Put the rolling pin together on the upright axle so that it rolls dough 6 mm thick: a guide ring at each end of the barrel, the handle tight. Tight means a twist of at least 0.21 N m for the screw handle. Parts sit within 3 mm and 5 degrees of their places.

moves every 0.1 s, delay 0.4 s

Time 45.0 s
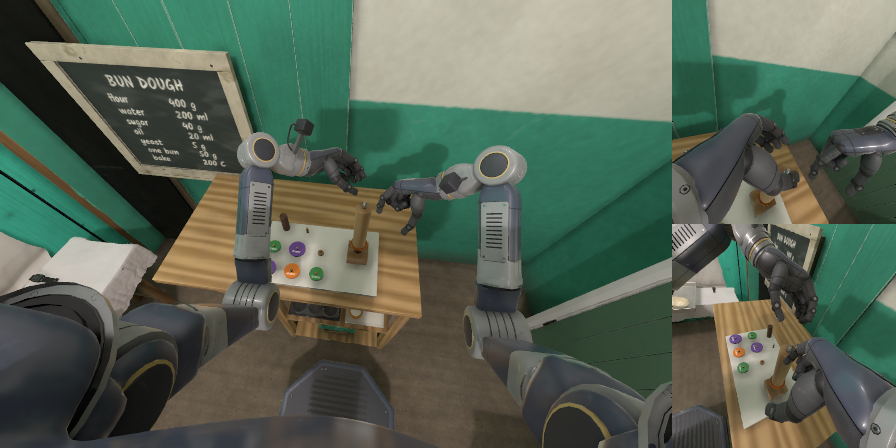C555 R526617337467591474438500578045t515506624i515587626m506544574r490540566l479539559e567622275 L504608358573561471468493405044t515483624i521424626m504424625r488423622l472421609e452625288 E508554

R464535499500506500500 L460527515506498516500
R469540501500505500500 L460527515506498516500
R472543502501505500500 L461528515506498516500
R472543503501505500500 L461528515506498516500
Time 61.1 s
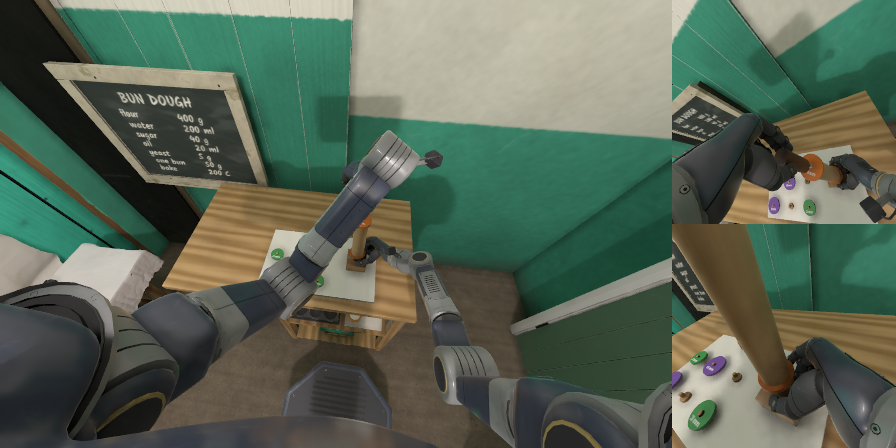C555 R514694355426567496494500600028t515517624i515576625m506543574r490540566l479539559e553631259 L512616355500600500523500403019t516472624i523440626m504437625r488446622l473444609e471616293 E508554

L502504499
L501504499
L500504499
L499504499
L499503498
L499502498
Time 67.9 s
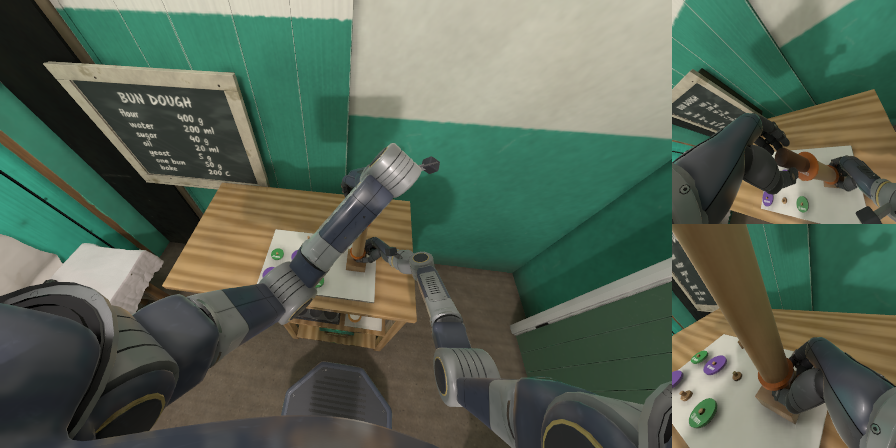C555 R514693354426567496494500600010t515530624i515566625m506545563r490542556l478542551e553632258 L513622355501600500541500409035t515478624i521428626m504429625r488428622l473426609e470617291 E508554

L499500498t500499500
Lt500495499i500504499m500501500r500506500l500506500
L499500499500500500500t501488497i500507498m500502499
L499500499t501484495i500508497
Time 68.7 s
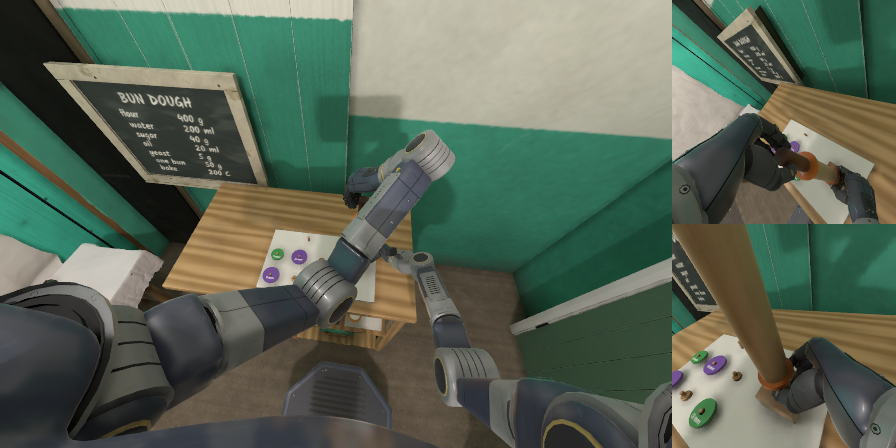C555 R514694354426567496494500600010t515530624i515566625m506545563r490542556l478542551e554632258 L513622355500600500583500444022t515472624i521436626m504435625r488439622l473438609e489607288 E508554

L500499497500549500500
L499500498500552499500t501483495i500511497m500505498
L499500498500552499500
L500500497500552500500t501485496
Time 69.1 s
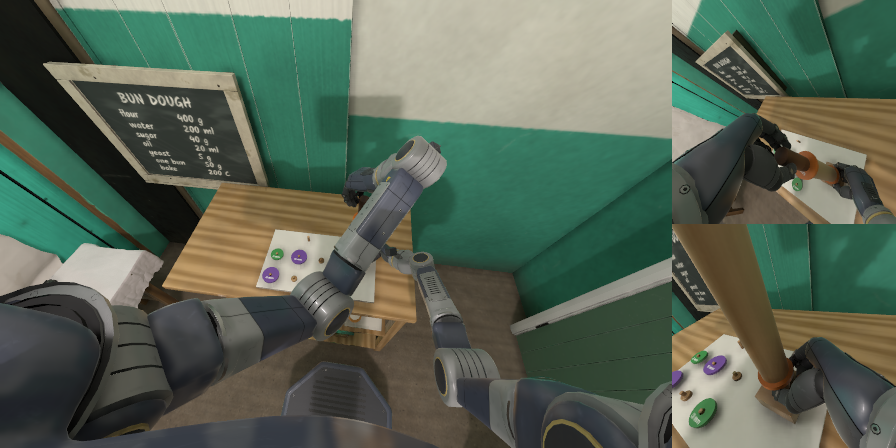C555 R514694354426567496494500600010t515530624i515566625m506545563r490542556l478542551e553632258 L513622355500600500561500421021t516471624i521436625m504436625r488441622l473440609e488611284 E508554

L500500497500552500500t500487497i499510498m500505499
L499500497500552499500t500488497i499509498
L498500497500552499500t500489497i499508498m500504499
L498500497499552499500t500491498i499507498m501503499
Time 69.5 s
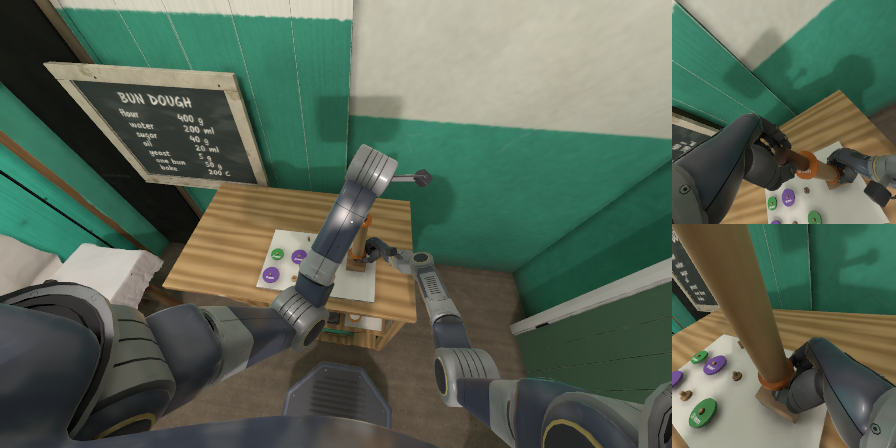C555 R514694354426567496494500600010t515530624i515566625m506545563r490542556l478542551e554632259 L513622355500600500487500401020t516471624i522436625m504435625r488442622l473440609e477621281 E508554

L498500497499552500500t500493498i500506498m501502499
L498500498499552500500t500494498i500505498
L498500498499552500500t500495499i500504499
L497500498499552499500t500493499
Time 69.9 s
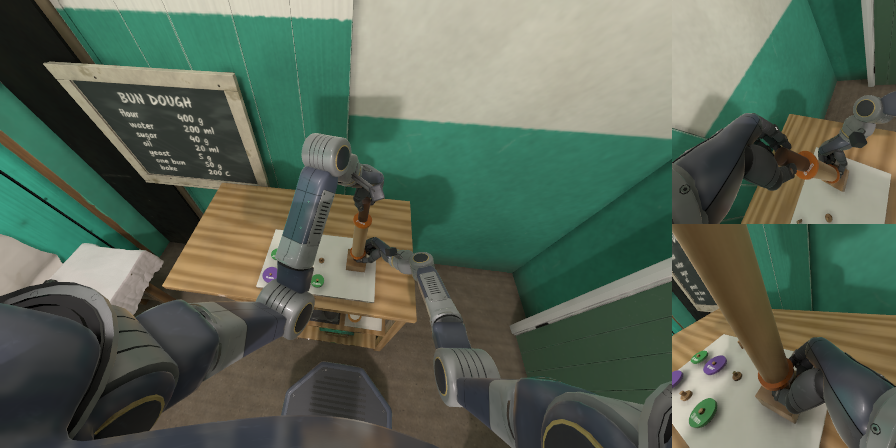C555 R514694354426567496494500600010t515530624i515566625m506545563r490542556l478542551e554632259 L513622354500600501420500439021t516472624i521436626m504436625r488442622l473440609e470622285 E508554

L497500499500550499500t500489497i499506498
L498499499500542500500t500488497i499507498m500503499e496468528
L498499499500530500500t500493499i500505499m500502500e489474523
L498500499500515500500t500499500i500501500m500501500
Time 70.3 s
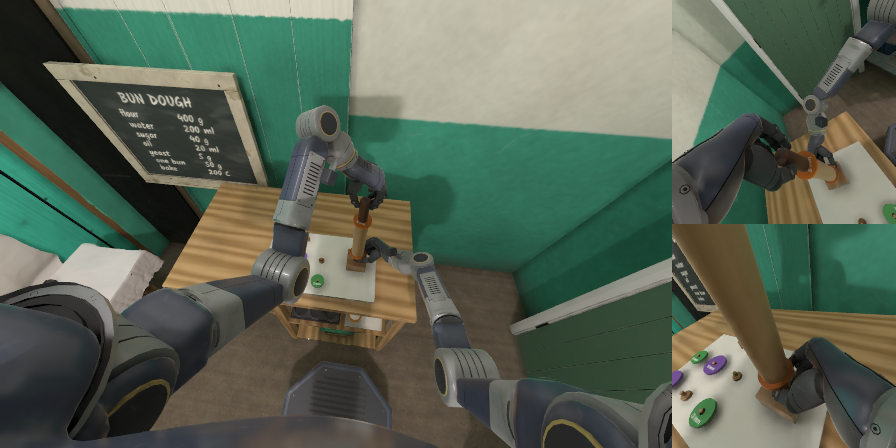C555 R514694354426567496494500600010t515530624i515566625m506545563r490542556l478542551e554632258 L513622353500600500401500514022t515473624i521436625m504436625r488442622l473440609e468613298 E508554

Lt500502500i500499500m500499500r500499500l500499500
L499500498t500503500i500497500m500497500r500497500l500497500
L499500498500496500500t500504500i500496500m500496500r500496500l500496500
L500499499500484500500t500505500i500493500m500495500r500492500l500492500
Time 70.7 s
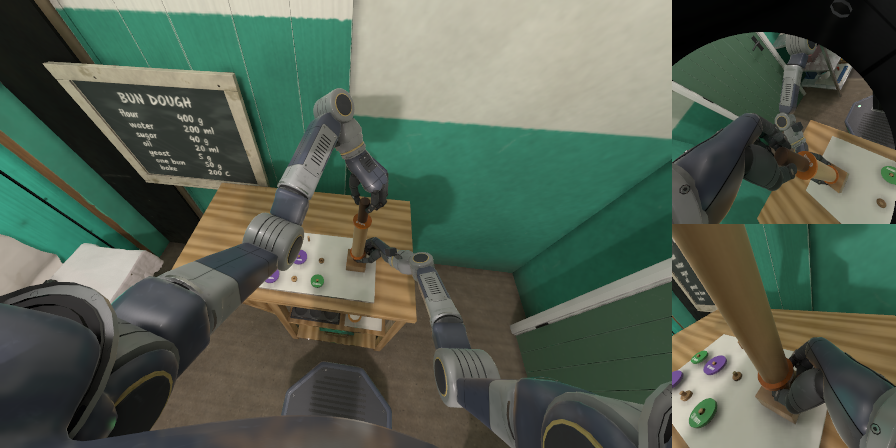C555 R514694354426567496494500600011t515530624i515566625m506545563r490542556l478542551e553632258 L512622353500600500424500564022t516472624i521436626m504435625r488442622l473440609e465600310 E508554

L501499499500471500500t500503500i500495500r500490500l500490500
L501499498500459500500r500491500l500491500
L501500498500451500500m500499500
L501500499501448500500
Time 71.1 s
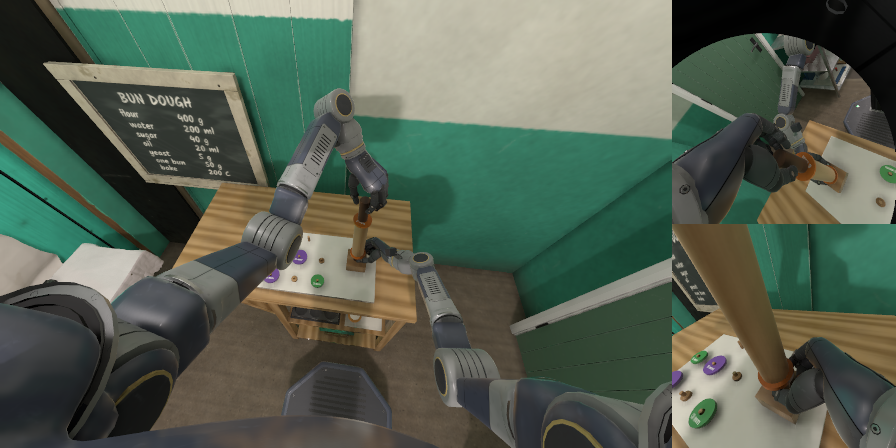C555 R514694354426567496494500600010t515530624i515566625m506545563r490542556l478542551e553632258 L512622353500600499421500561029t515476624i521432626m504432625r488438622l473437609e464600310 E508554

L502499500501448500500t500499500
L502499500500449500500
L501499500500449500500
L501500500500448500500
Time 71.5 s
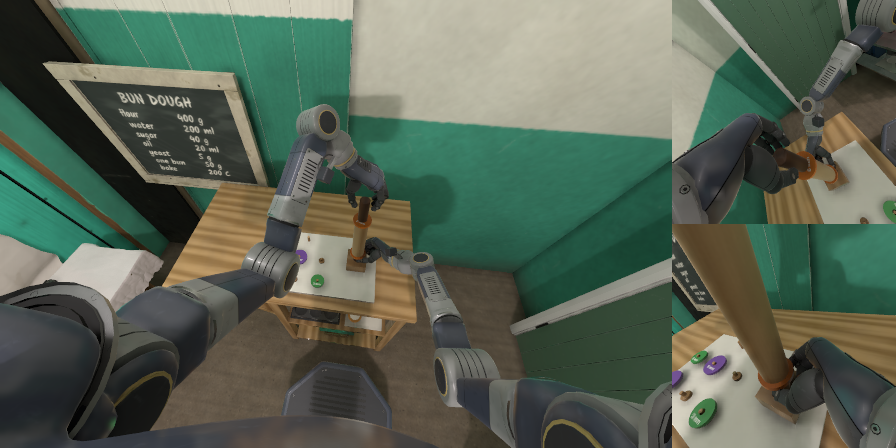C555 R514694354426567496494500600010t515530624i515566625m506545563r490542556l478542551e554632258 L513622353500600499400500500035t515478624i521428626m504429625r488428622l473427609e463612301 E508554

L501500500500448500500
L501499500500448500500
L500499501500448501500
L500500501500448501500
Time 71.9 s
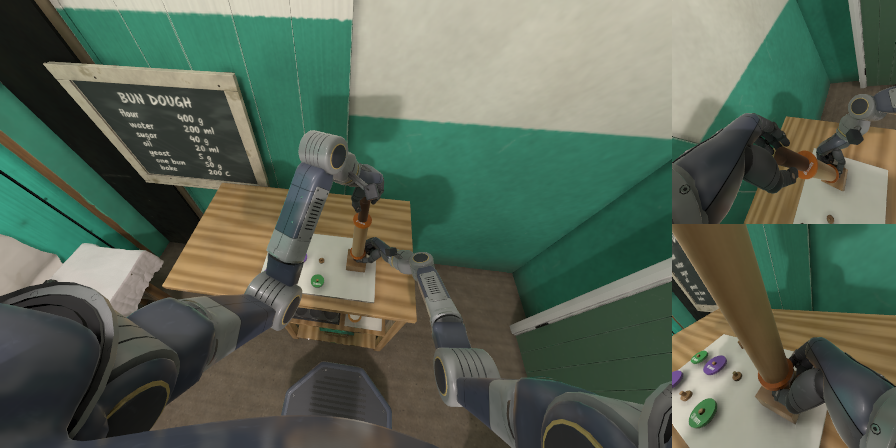C555 R514694354426567496494500600010t515530624i515566625m506545563r490542556l478542551e554632258 L513622354500600500429500429034t515478624i521428626m504429625r488428622l473426609e463621289 E508554

L500500501500448501500
L499500500500448501500
L498499499500451501500t500495500i500506500m500505500r500505500l500505500
L498499499499459501500
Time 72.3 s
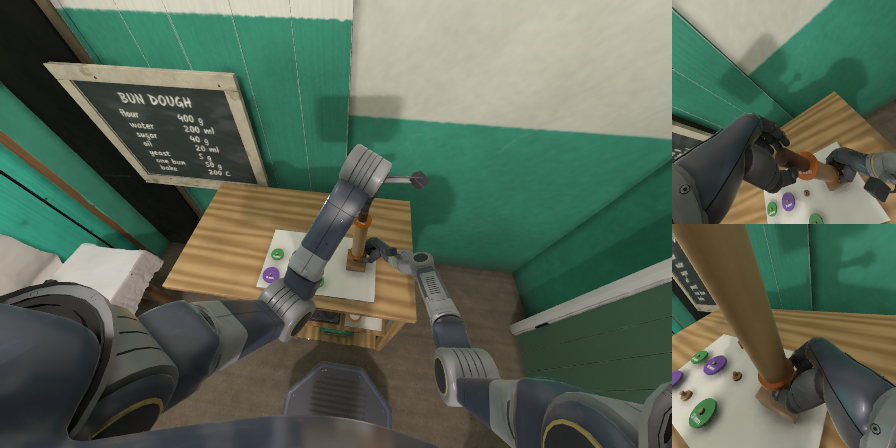C555 R514694354426567496494500600010t515530624i515566625m506545563r490542556l478542551e554632259 L513622355501600500501500400034t515478624i521428626m504429625r488428622l473426609e470622285 E508554

L499499499499469501500t499495500i500507500m500505500r500505500l500505500e528478500
L499499499500484501500t500495500m500504500r500504500l500504500
Lt500494498i500504498m500501499r500507500l500506500
L498499499500500500500t501488497i500507498m500502499
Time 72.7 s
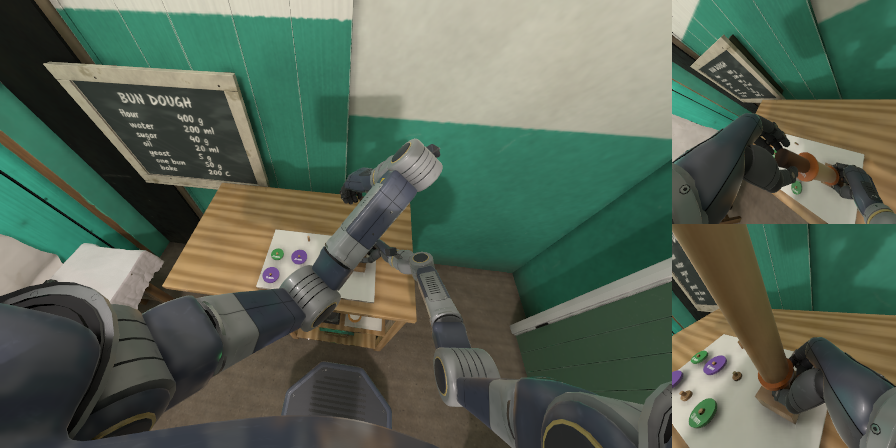C555 R514694354426567496494500600010t515530624i515566625m506545563r490542556l478542551e553632259 L513622355501600501569500428029t515475624i521431626m504431625r488430622l473429609e482613288 E508554

hold
L499499499500504500500t502488497i499507498m500503499r500501500e502501496
L500499498500516500500i499508498e499509488
L500499498500529500500t501487497i499509498m500505499r500502500l500502500
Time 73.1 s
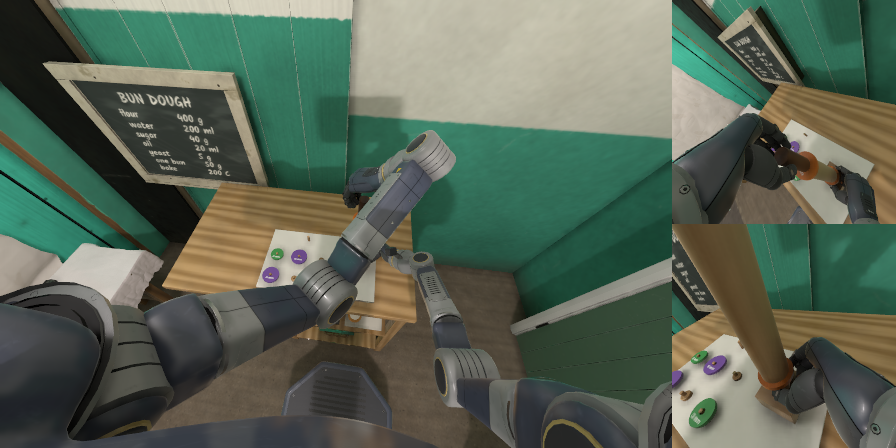C555 R514693354426567496494500600010t515530624i515566625m506545563r490542556l478542551e553632258 L513622355499600500583501444023t515472624i521435625m504435625r488437622l473435609e489607288 E508554

L500499498500541500500t500488497
L500500498500549499500
L500500497500552499500t500489497i500508498m500503499
L499500497500552500500t499490497i500507498
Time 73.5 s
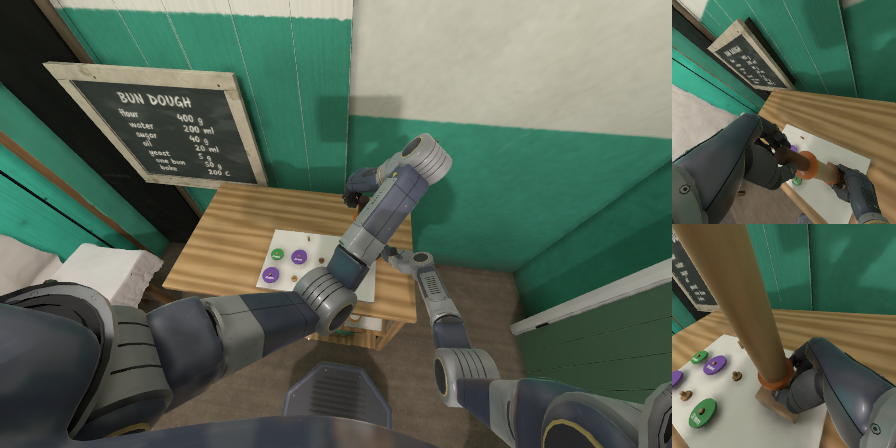C555 R514693354426567496494500600010t515530624i515566625m506545563r490542556l478542551e553632258 L513622355500600500572500431021t516471624i521435626m504435625r488440622l473437609e489609285 E508554

L499500497500552500500t499491498
L499500497500552500500t499493498i500506498m501502499
L499500497500552499500
L499500497500552499500t499493498i500505498
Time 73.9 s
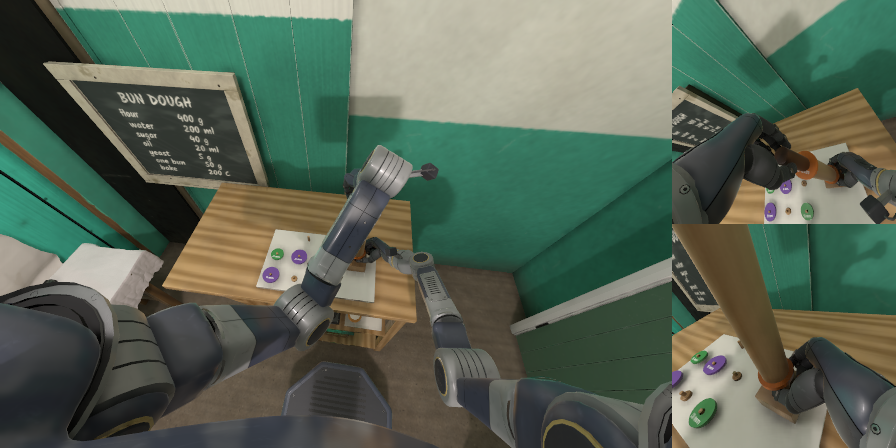C555 R514693354426567496494500600010t515530624i515566625m506545563r490542556l478542551e554632258 L514622355500600500507500400021t516471624i521435626m504436625r488442622l473439609e479619281 E508554

L498500498499552500500t499492498i499505499
L498500498499552500500t500490498i499506499
L498499497499552499500t500488497i499507498m500503499
L498499498499553500500t500489497
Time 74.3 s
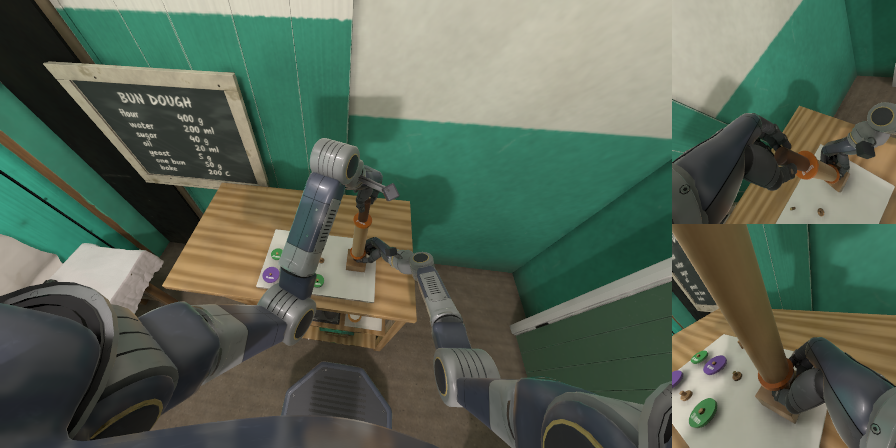C555 R514693354426567496494500600010t515530624i515566625m506545563r490542556l478542551e553632258 L513622354500600500434500425022t516472624i521436625m504436625r488442622l473439609e470622283 E508554

L497500498500553500500t500490497i500507498
L497499498500549499500
L498499499500541500500e498468527
L498499499500530500500t500494499i500504499m500502500e491474523
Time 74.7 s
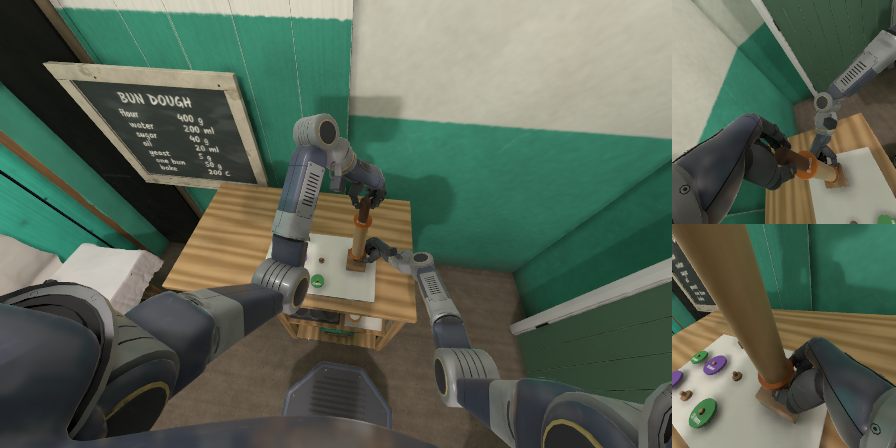C555 R514693354426567496494500600010t515530624i515566625m506545563r490542556l478542551e554632258 L513622353500600500400500494021t515471624i521436626m504435625r488442622l473439609e467616294 E508554

L498499499500515500500t500499500i500501500m500501500
Lt500501500i500499500m500499500r500499500l500499500
Lt500502500i500497500m500497500r500497500l500497500
L500499498500496500500t500503500i500496500m500496500r500496500l500496500
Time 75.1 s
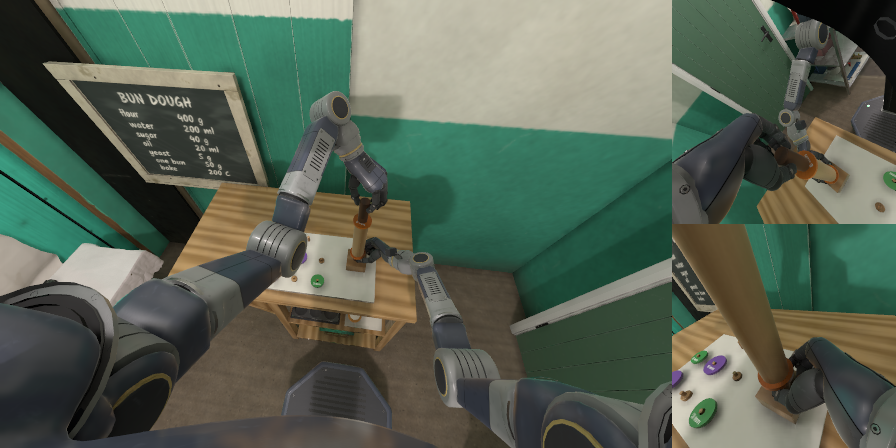C555 R514694354426567496494500600011t515530624i515566625m506545563r490542556l478542551e553632258 L512622353500600500419500559021t516472624i521436625m504435625r488442622l473439609e466603307 E508554

L500500498500485500500t500505500i500494500m500495500r500493500l500493500
L500500498500471500500t500504500r500490500l500490500
L501499499500459500500r500491500
L501499499500451500500l500495500
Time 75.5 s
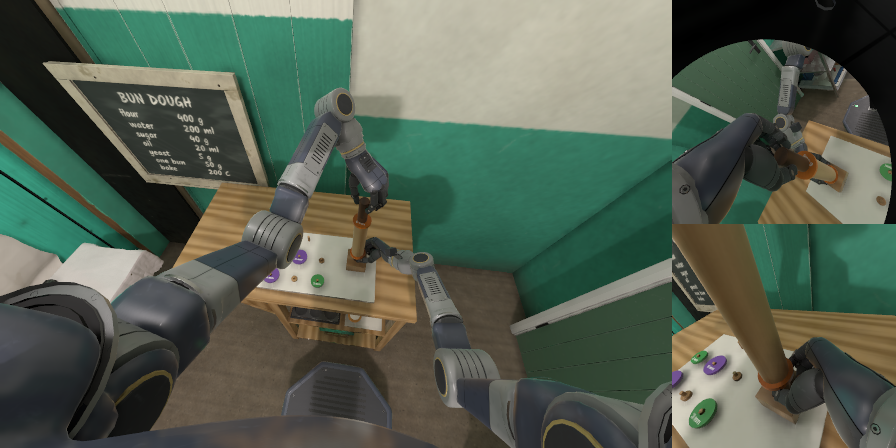C555 R514693354426567496494500600010t515530624i515566625m506545563r490542556l478542551e554632258 L512622353500600500424500565026t516474624i521434626m504433625r488440622l473437609e465600310 E508554

L501500499500448500500
L502500499500448500500
L502499499500448500500
Rt504535484i508462480r500501500 L501499500500449500500
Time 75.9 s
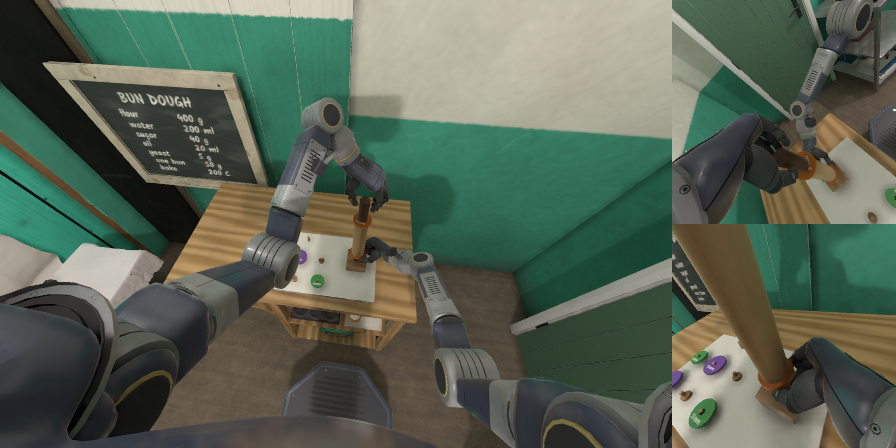C555 R514693354426567496494500600010t515530624i515566625m506545563r490542556l478542551e554632258 L513622353500600500402500521034t515478624i521428626m504429625r488429622l473427609e463609304 E508554

L501500500500449500500
L501500500500448501500
L501499501501448501500
L501499501501448501500
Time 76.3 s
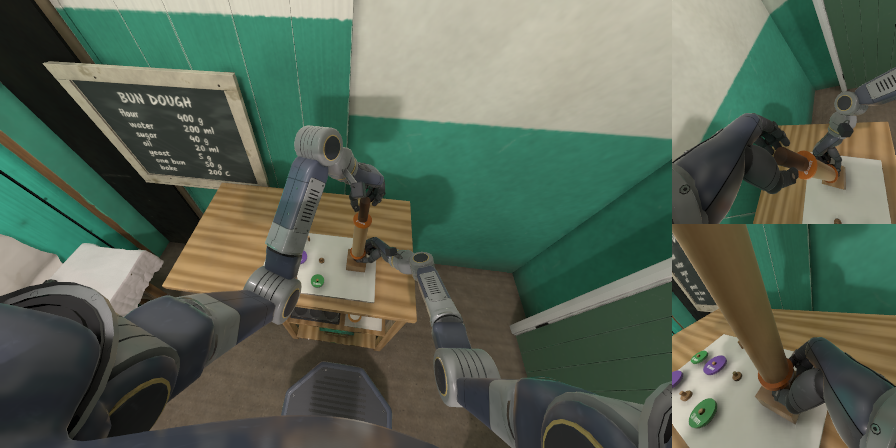C555 R514693354426567496494500600010t515530624i515566625m506545563r490542556l478542551e554632258 L513622353500600499417500444035t515478624i521428626m504429625r488428622l473426609e463620291 E508554

L500500501500448501500
L499500501500448501500
L499500500500448501500
L499499499500451501500t500494500i500506500m500505500r500505500l500505500
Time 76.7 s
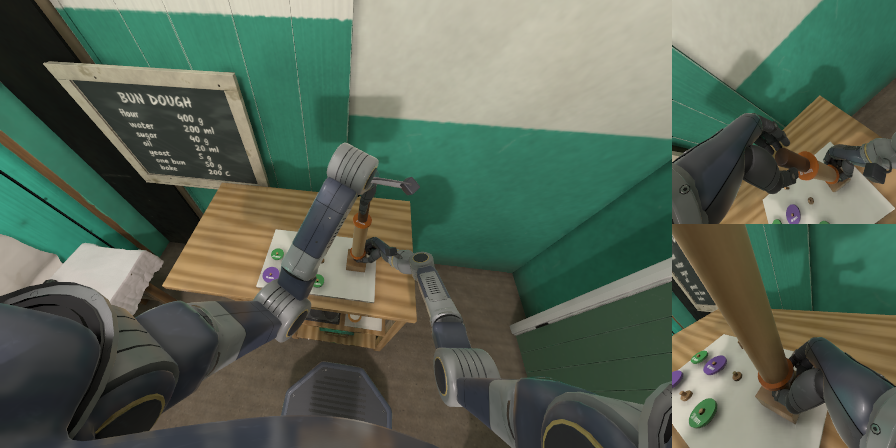C555 R514693354426567496494500600011t515530624i515566625m506545563r490543556l478542551e554632258 L513622354501600500481500402035t515478624i521428626m504429625r488428622l473426609e468623285 E508554

L498499499499458501500
L498499499500469500500i500506500m500505500r500505500l500505500e527478500
L498499499500485500500t500499500i500502500m500501500r500505500l500505500
Lt500493498i499505499m500502499r500506500l500505500
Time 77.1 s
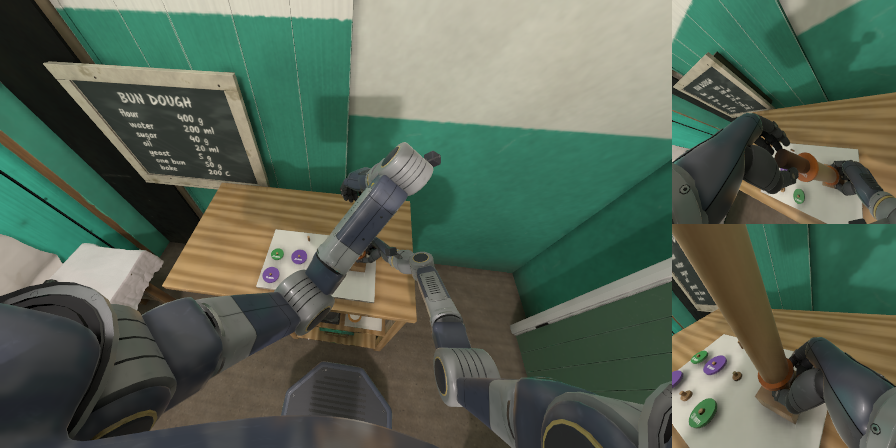C555 R514693354426567496494500600011t515530624i515565625m506545563r490543556l478542551e553632258 L513622355500600501556501417035t515478624i521428626m504429625r488428622l473426609e479616287 E508554

Lt501483495i499509497m500504498r500505500l500505500
L499500499500500500500t502479494i499511497m500505498
Lt502481494m500505498
Li500511497m501506499r500501500l500502500
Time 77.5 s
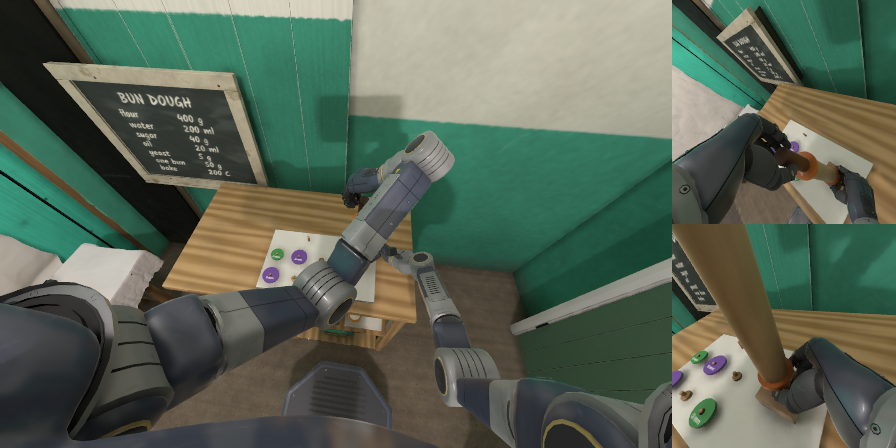C555 R514694354426567496494500600010t515530624i515566625m506545563r490543556l478542551e553632258 L513622355500600501583500444025t515474625i521435626m504434625r488435622l472433609e489608287 E508554

L499499499t502484495m501506498r500501500
Lt501486496i499510497
L499499499500509500500t501487496i499509497m500506498e501505492
L500499498500523500500t501488496
L500500497500536500500t501489497i500508498m500505499
L500500498500545500500t500489497m500504499
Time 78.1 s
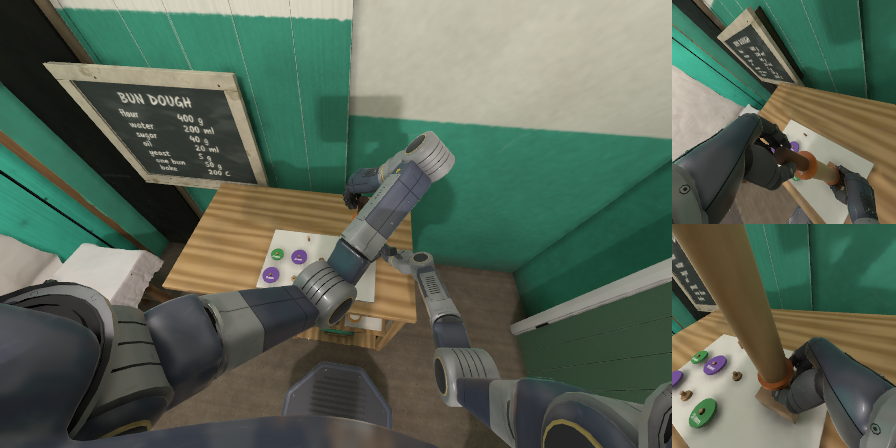C555 R514694354426567496494500600010t515530624i515566625m506545563r490543556l478542551e553632258 L513622355500600500583501444020t515470624i522436626m504434625r488440622l472438609e489608287 E508554

L500499498500550500500
L500500497500552500500i499507498
L500500497500552499500t499489497i499506498m501503499
L499500497500552499500t499490498
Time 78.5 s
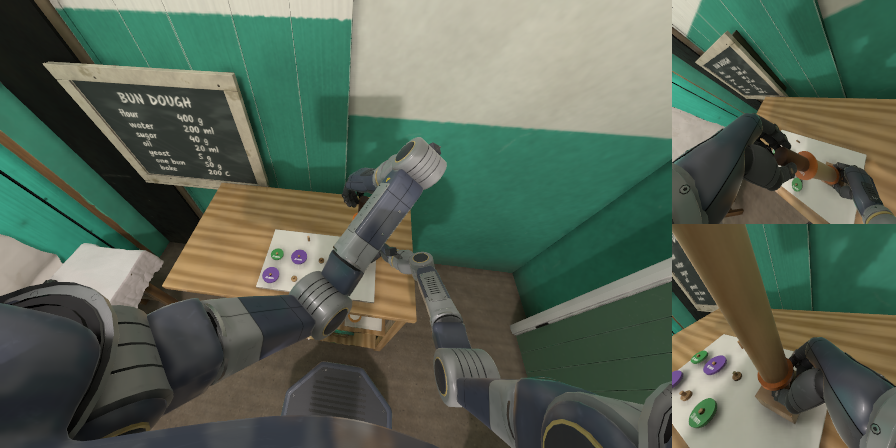C555 R514693354426567496494500600011t516530624i515566625m506545563r490543556l478542551e553632258 L513622355500600500561500420021t516471624i521436625m504435625r488440622l472439609e485613283 E508554

L499500497500552500500
L498500497500552500500
L498500497499552499500
L498500498499552499500t499491498
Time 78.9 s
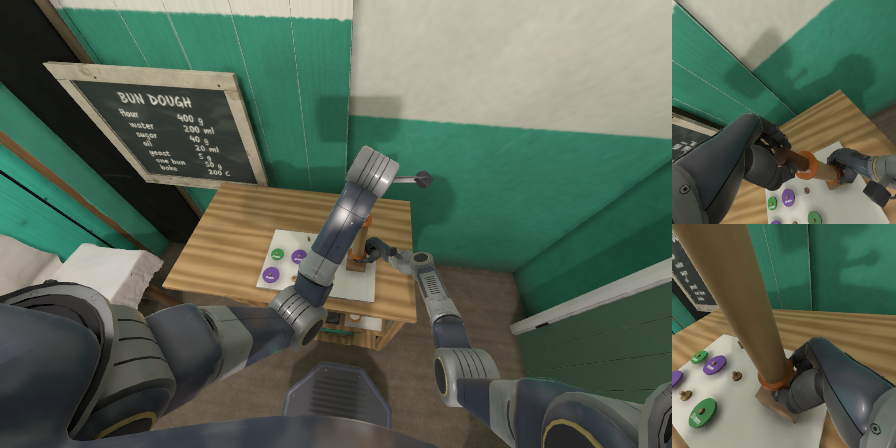C555 R514694354426567496494500600011t515530624i515565625m506545563r490543556l478542551e553632258 L514622354500600500487500401021t516471624i521436625m503435625r488440622l472439609e475622281 E508554

L498500498499553500500i500505499
L498500498499553500500
L497500498499552500500t498492498
L497500498499552500500m500503499
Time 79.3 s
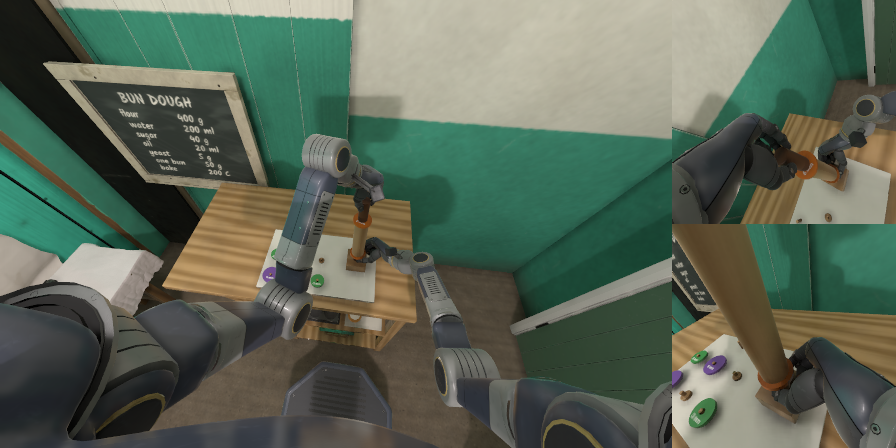C555 R514694354426567496494500600011t515530624i515565625m506545563r490543556l478542551e554632258 L513622354500600500421500439021t516471624i521436625m504435625r488440622l472439609e468621287 E508554

L497500499500546499500
L498499499500537499500t499493498i499504499m500502499e495471524
L499499498500522500500t500497499i500502499m500501499e492480517
L498500499t500501500i500499500m501500500
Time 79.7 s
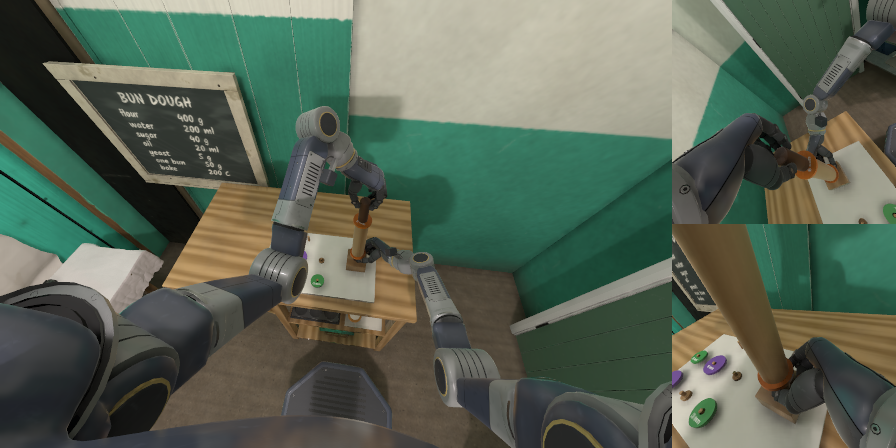C555 R514694354426567496494500600011t515530624i515565625m506545562r490543556l478542551e554632258 L513622353500600500401500515021t516471624i521436625m504435625r488440622l472439609e467611300 E508554

L499500499500501500500t500502500i500498500m500498500r500498500l500498500
Lt500503500i500497500m500497500r500496500l500496500
L500499498500491500500t500504500i500496500m500496500r500495500l500495500
L500499498500478500500t500504500i500495500m500496500r500490500l500490500
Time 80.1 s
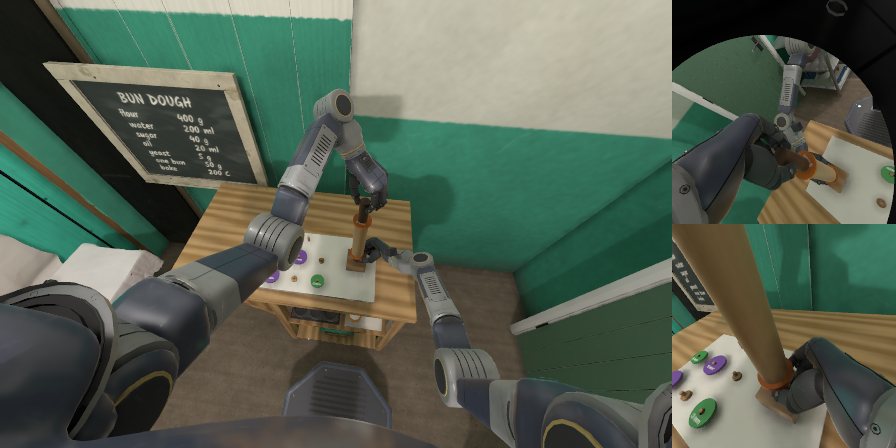C555 R514694354426567496494500600011t515530624i515565625m506545563r490543556l478542551e553632258 L512622353500600500423500564022t515472624i521436625m504435625r488440622l472439609e465600310 E508554

L500499499500464500500l500491500
L501499499501454500500
L502500498501449500500
L502500499500448500500
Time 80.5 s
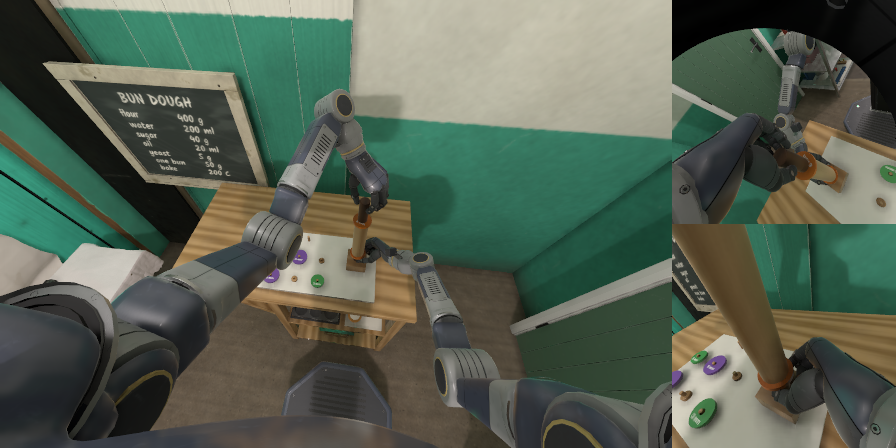C555 R514694354426567496494500600011t515530624i515565625m506545563r490543556l478542551e553632258 L512622353500600499421500561028t515475624i521433625m504432625r488437622l472435609e464601310 E508554

L502499499500449500500
L501499500500449500500
L501500500500448500500
L501500501500448500500
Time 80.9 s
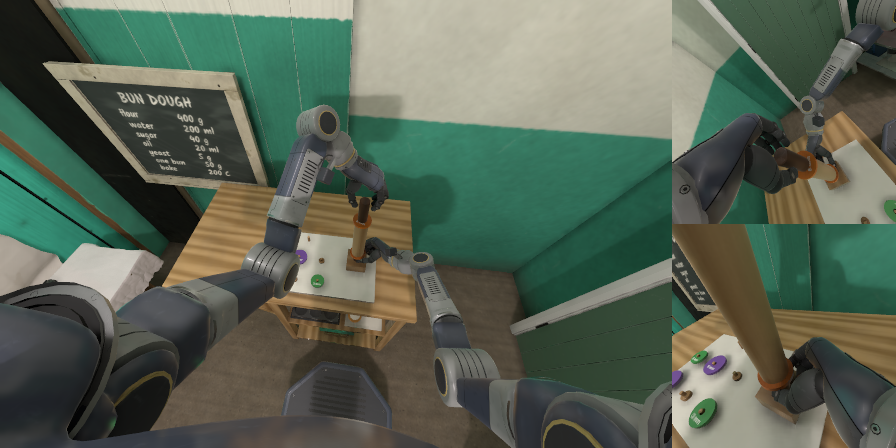C555 R514694354426567496494500600011t515530624i515565625m506545563r490543556l478542551e554632258 L513622353500600500400500500034t515478624i521429625m504429625r488429622l472427609e462614299 E508554

L501499501500448500500
L500499500500448501500
L500499501500448501500
L500500501500448501500
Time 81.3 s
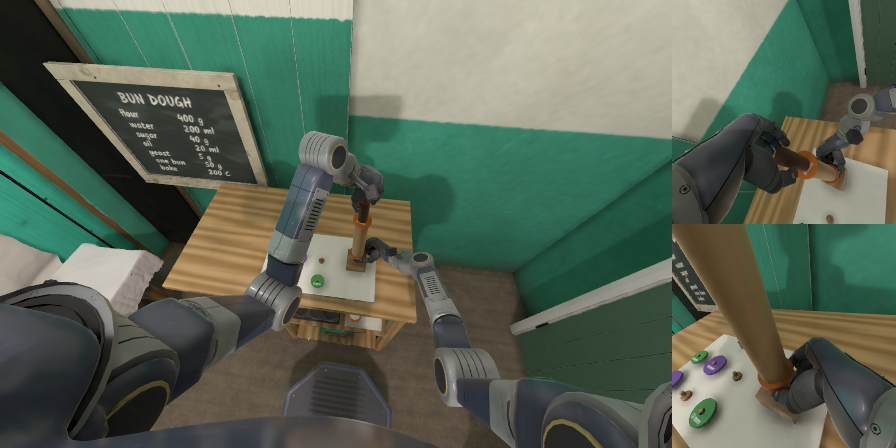C555 R514694354426567496494500600011t515530624i515565625m506545563r490543556l478542551e554632258 L513623354500600500429500429034t515478624i521429625m504429625r488428622l472426609e464622288 E508554

L499500500500448501500
L499499500500448501500t500498500i500502500m500502500r500502500l500501500
L499499499500455501500t500494500i500505500m500505500r500505500l500505500
L498499499500463501500i500505500r500505500e529476503
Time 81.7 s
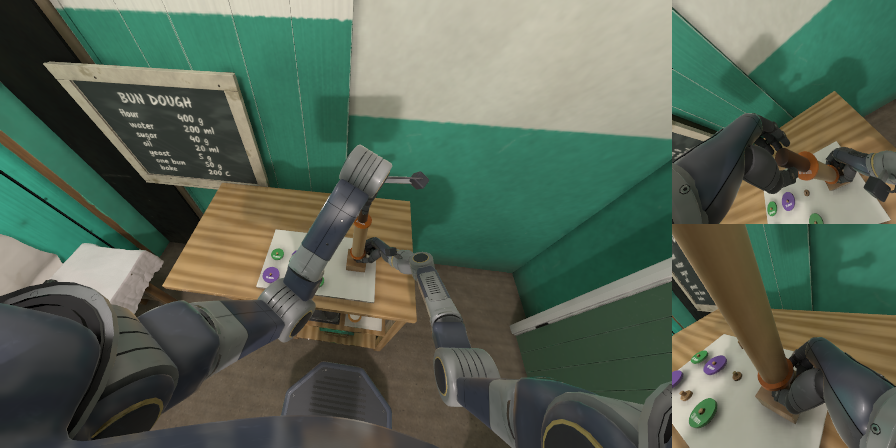C555 R514694354426567496494500600011t515530624i515565625m506545563r490543556l478542551e554632259 L513622355501600500501500400034t515478624i521429625m504429625r488428622l472426609e471621285 E508554

Rt502536484 L498499499500477500500t500495500i500505500m500505500r500505500l500505500e523483497
L499499498500492500500t500498500i500501500m500501500r500504500l500504500
Lt501491497i499505498m500502499r500505500l500505500
Lt502481494i499509497m500504498
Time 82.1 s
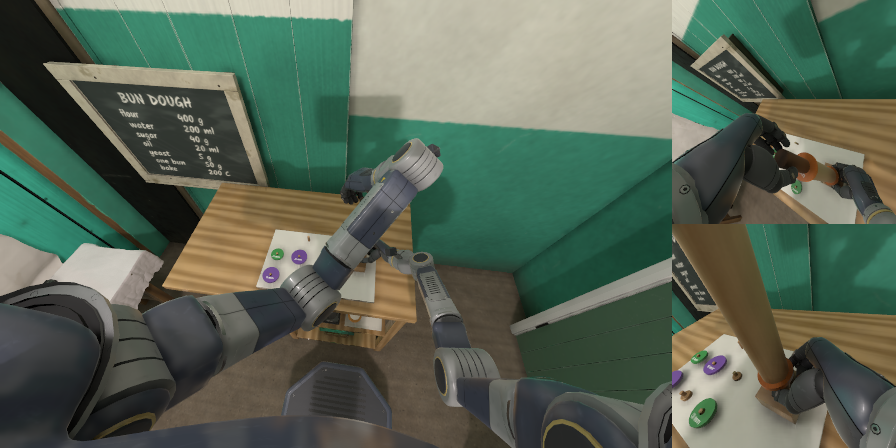C555 R514694354426567496494500600011t515530624i515565625m506545563r490543556l478542551e553632258 L513622355500600501569500428030t515476624i521431625m504431625r488430622l472428609e483612288 E508554

L499500499t502478493i499511497m500505498
L500499499500509500500t503478493i500512497m500506498e501504494
L501499498500522500500i500512496
L501500497500536500500t502480493i500514496m501508498r500502500l500502500
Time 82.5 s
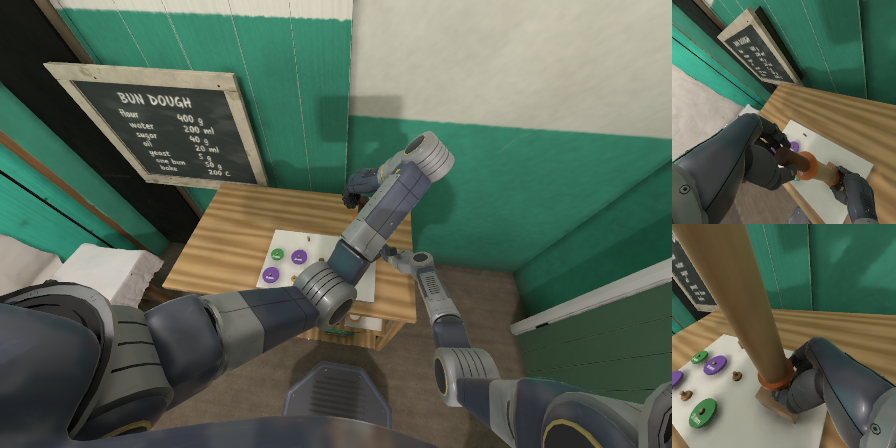C555 R514694354426567496494500600011t515530624i515565625m506545563r490543556l478542551e553632258 L513622355500600501583501444023t515472624i521434625m504434625r488436622l472434609e489608287 E508554

L499500498500546500500t500482494i499513496m501507498
L499500498500551500500t500484495i499512497
L500500498500552500500t500485495i499510497m500506498
L500500497500552500500t499486496m500505498
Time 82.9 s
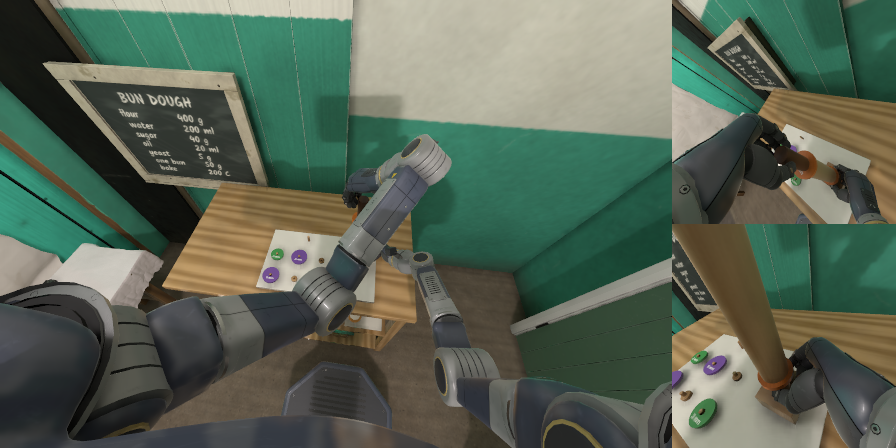C555 R514694354426567496494500600011t515530624i515565625m506545563r490543556l478542551e553632258 L513622355500600501573501431020t516469624i521434625m503434625r488439622l472436609e488611284 E508554

L499500497500552500500t499488496i499509497e483508501
L499500497500552500500t499488497i499508498
L499500497499552499500t499488497m501504499e485497517
L498500497499552499500
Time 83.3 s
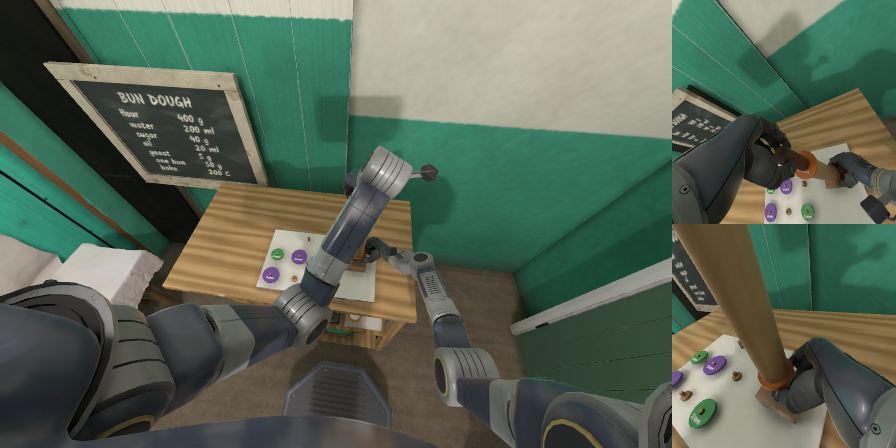C555 R514694354426567496494500600011t515530624i515565625m506545563r490543556l478542551e554632259 L514622355500600500507500400020t516470624i521435625m504435625r488440622l472438609e477621281 E508554

L498500498499552499500
L498500498499552500500t499489497
L498500498499552500500
L498500498499553500500i500507498
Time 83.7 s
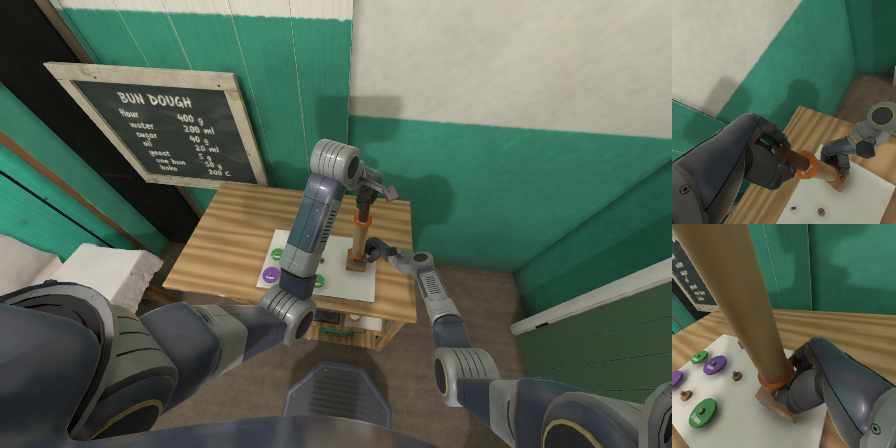C555 R514694354426567496494500600011t515530624i515565625m506545563r490543556l478542551e553632259 L513622354500600500434500425021t516470624i521435625m503435625r488441622l472438609e470622284 E508554

L497500498499552500500t499490497
L497500499500546499500
L498499499500537499500t499491498i499506499m500503499e496471525
L498499498500522500500t500496499i500502499m500501499
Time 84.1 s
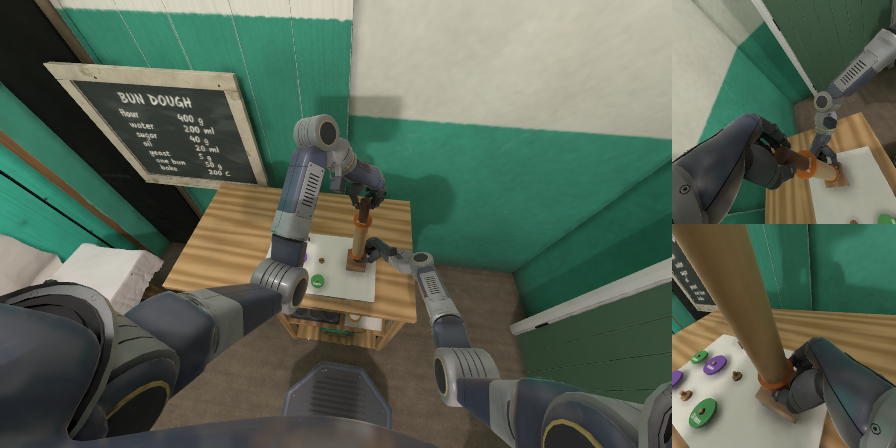C555 R514694354426567496494500600011t515530624i515565625m506545562r490543556l478542551e554632259 L513623353500600500400500494021t516471624i521435625m504435625r488441622l472438609e467615296 E508554

L498500499500508500500t501500500i500499500m500499500e495491508
Lt500501500i500498500m500498500r500498500l500498500
Lt500503500i500497500m500497500r500496500l500496500
L500499499500490500500t499504500i500496500m500496500r500495500l500495500
